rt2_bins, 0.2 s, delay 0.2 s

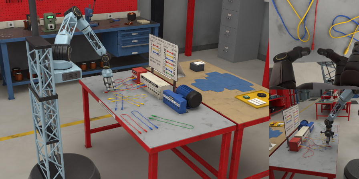R 552 268 59, 1 -4 -100, -12 -99 4, 20, tips 0 -23 158, 30 125 157, 0 20 160, -30 124 157. Camera -655 -2411 1222, 45 81 -38, 87 -49 0

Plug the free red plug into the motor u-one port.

0 128 128 114 128 128 127 221 128 128 128 128 128 128 128 128 128 128 128 128
